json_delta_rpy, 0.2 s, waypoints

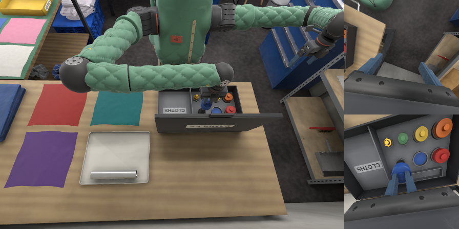R 572 58 132, 0 -1 -100, 9 100 -1, 20. L 459 529 233, 0 0 -100, -9 100 0, 100. Base. Camera 938 -198 825, -41 9 -91, 13 99 4

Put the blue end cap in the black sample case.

{"right": {"position": {"x": 4.1, "y": 50.5, "z": -5.7}, "rotation": {"roll": 0.2, "pitch": -0.3, "yaw": -0.3}, "grip": 0.11}, "left": {"position": {"x": 0.3, "y": 0.0, "z": 0.0}}}
